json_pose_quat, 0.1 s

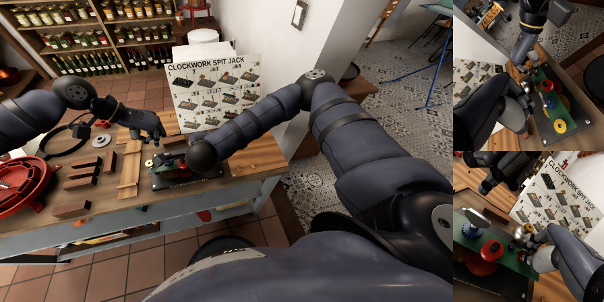R 458 -19 933, 17 -1 -99, 98 -9 17, 0, tips 15 42 123, 24 51 125, 7 52 124, -10 42 56, -22 42 51. L 488 110 995, 0 0 -100, 6 100 0, 0, tips 22 -44 81, 17 -47 124, 6 -44 74, -10 -40 67, -22 -39 60. Base. Camera 119 -21 1403, 55 -16 -82, -28 -96 0
{"right": {"position": [0.458, -0.019, 0.933], "rotation": [0.062, 0.737, 0.670, 0.060], "gripper": 0.000, "thumb": [0.015, 0.042, 0.123], "index": [0.024, 0.051, 0.125], "middle": [0.007, 0.052, 0.124], "ring": [-0.010, 0.042, 0.056], "little": [-0.022, 0.042, 0.051]}, "left": {"position": [0.488, 0.110, 0.995], "rotation": [0.002, 0.029, 1.000, 0.001], "gripper": 0.000, "thumb": [0.022, -0.044, 0.081], "index": [0.017, -0.047, 0.124], "middle": [0.006, -0.044, 0.074], "ring": [-0.010, -0.040, 0.067], "little": [-0.022, -0.039, 0.060]}, "base": [0.000, 0.000, 0.000]}

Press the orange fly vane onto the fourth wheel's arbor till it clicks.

{"right": {"position": [0.458, -0.019, 0.925], "rotation": [0.061, 0.737, 0.670, 0.059], "thumb": [0.021, 0.080, 0.100], "index": [0.018, 0.031, 0.114], "middle": [0.004, 0.033, 0.113], "ring": [-0.011, 0.043, 0.056], "little": [-0.021, 0.042, 0.051]}, "left": {"position": [0.489, 0.111, 0.995], "thumb": [0.021, -0.044, 0.081], "index": [0.017, -0.048, 0.124], "middle": [0.006, -0.043, 0.075], "ring": [-0.010, -0.040, 0.066]}}
